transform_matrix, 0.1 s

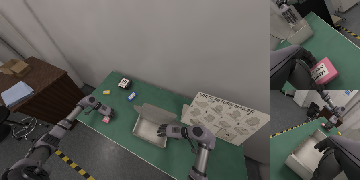R 413 -125 965, 0 0 -100, -16 99 0, 96, tips 15 -12 123, 26 106 124, 5 106 125, -16 106 122, -39 101 104. L 366 362 876, 0 0 -100, -12 99 0, 51, tips 15 -12 124, 23 -78 125, 5 -78 125, -14 -78 122, -33 -72 109. Base. Camera 225 31 1649, 52 25 -81, 44 -90 0
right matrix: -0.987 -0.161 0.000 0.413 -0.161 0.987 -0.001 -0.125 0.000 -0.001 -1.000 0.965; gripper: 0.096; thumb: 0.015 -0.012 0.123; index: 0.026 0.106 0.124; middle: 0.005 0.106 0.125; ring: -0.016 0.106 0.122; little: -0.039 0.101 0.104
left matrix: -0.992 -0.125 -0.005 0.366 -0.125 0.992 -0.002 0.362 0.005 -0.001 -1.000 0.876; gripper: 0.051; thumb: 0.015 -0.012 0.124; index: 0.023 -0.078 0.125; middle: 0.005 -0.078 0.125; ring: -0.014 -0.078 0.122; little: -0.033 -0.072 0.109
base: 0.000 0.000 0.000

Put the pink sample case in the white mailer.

right matrix: -0.987 -0.161 0.001 0.413 -0.161 0.987 0.000 -0.125 -0.001 0.000 -1.000 0.966; index: 0.025 0.105 0.124; ring: -0.017 0.106 0.122; little: -0.040 0.102 0.104
left matrix: -0.993 -0.116 -0.005 0.373 -0.116 0.993 -0.002 0.338 0.005 -0.001 -1.000 0.911; gripper: 0.037; thumb: 0.016 -0.027 0.123; index: 0.022 -0.070 0.124; middle: 0.005 -0.072 0.124; ring: -0.014 -0.077 0.122; little: -0.034 -0.072 0.109
